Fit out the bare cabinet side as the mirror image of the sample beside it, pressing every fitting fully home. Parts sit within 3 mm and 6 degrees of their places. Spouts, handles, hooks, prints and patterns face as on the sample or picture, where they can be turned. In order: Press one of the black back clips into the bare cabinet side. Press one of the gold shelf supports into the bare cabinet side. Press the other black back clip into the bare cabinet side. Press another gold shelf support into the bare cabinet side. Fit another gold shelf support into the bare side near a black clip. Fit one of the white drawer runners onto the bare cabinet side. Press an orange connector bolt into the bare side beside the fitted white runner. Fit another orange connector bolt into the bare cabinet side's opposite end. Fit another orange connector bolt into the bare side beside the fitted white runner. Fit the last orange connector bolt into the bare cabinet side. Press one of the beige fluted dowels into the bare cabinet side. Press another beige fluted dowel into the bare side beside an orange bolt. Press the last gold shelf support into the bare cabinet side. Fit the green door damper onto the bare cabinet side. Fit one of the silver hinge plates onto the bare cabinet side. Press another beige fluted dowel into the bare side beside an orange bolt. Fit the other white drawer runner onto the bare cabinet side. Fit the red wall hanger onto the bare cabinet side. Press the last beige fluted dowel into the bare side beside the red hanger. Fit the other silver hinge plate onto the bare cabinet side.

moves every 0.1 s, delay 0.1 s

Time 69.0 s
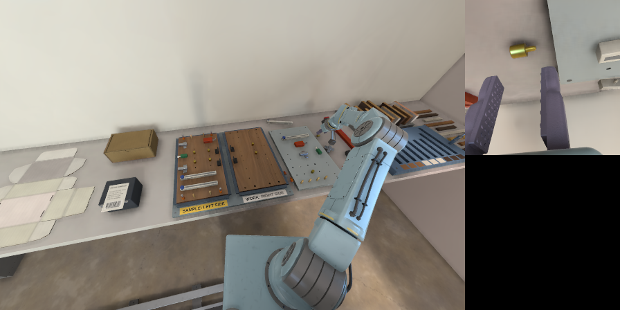C549 R628663427490591541403500477031e607586336 E502549

R500517506
R501514503
R502510502
hold
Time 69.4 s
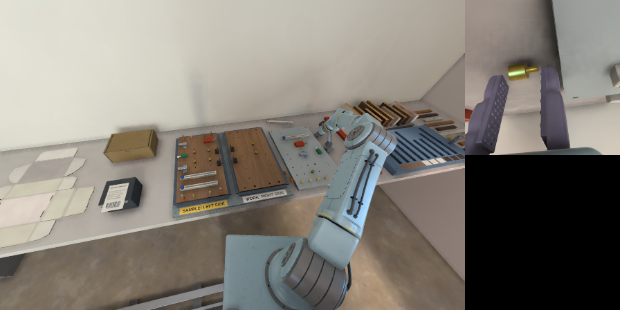C549 R628670430489591541403499477031e608591338 E502549

hold
R500499500500500500469
R500500500
hold
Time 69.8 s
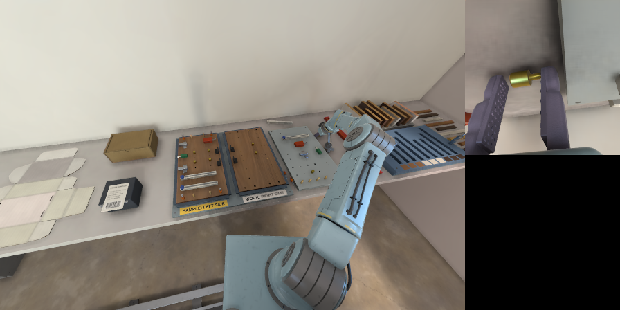C549 R628671430489591541403499478026e608592338 E502549

hold
hold
hold
hold
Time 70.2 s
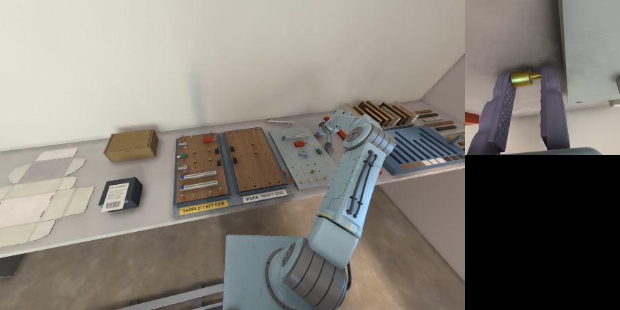C549 R628671430489591541403499478023e608592338 E502549

hold
R499494500
R497487498499500500500
R488479492497500499500
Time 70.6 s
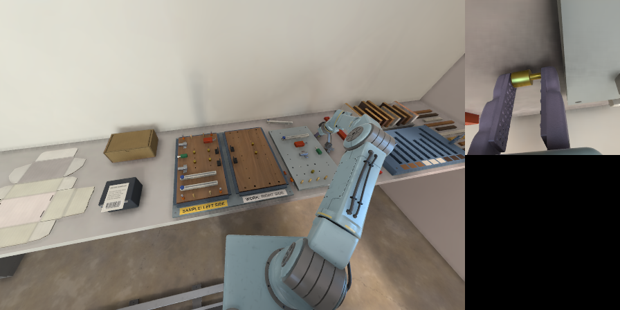C549 R628669430489591541403499478023e607589338 E502549

R477477484495500499500
R462478475494500499500
R452483468493500499500e477450486
R447488464492500498500e472453487
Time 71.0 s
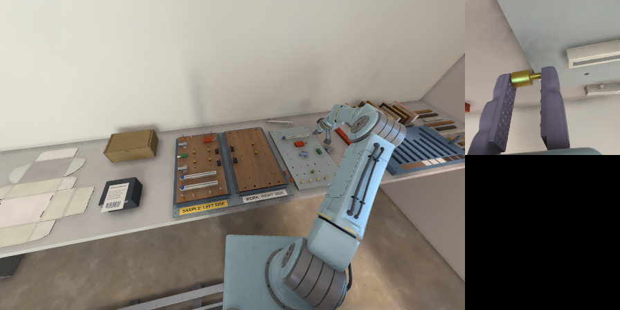C549 R613659419491594533402499478023e599571333 E502549

R445492463492500498500
R445495463492501499500
R445496462492501499500
R445498462492500499500
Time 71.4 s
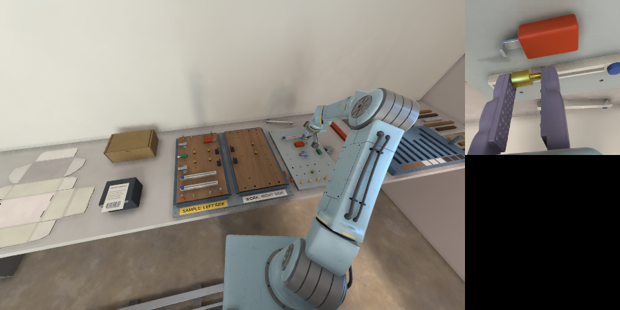C549 R593656405494597524402499479023e585554328 E502549

R444499463492500499500
R445501464492500498500
R445502464492500498500
R445503463492501499500
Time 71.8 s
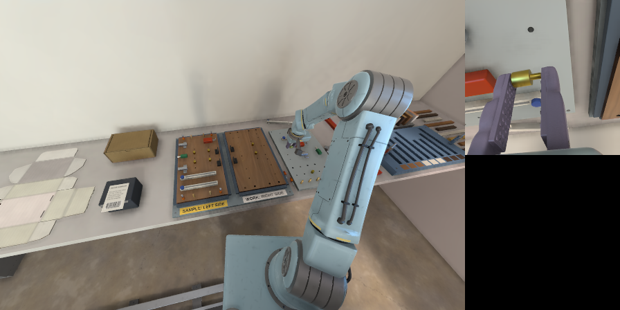C549 R569656389496599512402499479023e568545325 E502549

R446504463492501499500
R451506468493500499500
R459508473494500499500
R475507483496500499500
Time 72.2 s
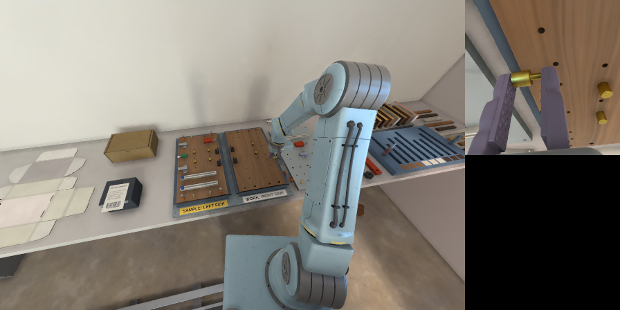C549 R547658374499600502402499481023e554541323 E502549

R489505493
R498503499
hold
R500500500
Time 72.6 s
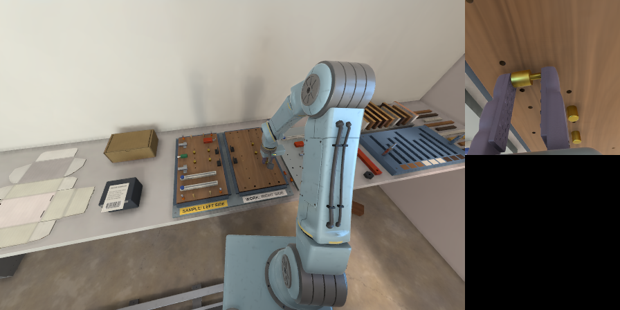C549 R542660371499600499402499481023e552542324 E502549

hold
R500501500
R500504500
R500507500
R500507500
